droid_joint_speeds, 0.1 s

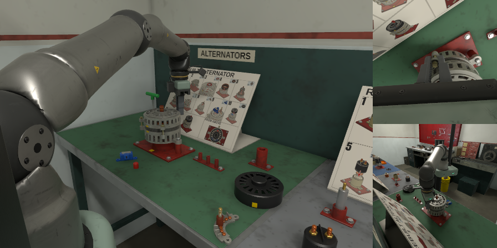R joints 30 67 -9 38 9 75 54, 651 -387 128, 0 0 -100, -100 -1 0, 12. Torso joints 547. Base. Camera -272 -118 404, 90 -29 -32, -31 -95 -1

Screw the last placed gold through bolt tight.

[0.09, 0.16, 0.31, -0.34, -0.31, 0.24, -2.04, 0.87, 0.000, 0.000, 0.000, 0.00]
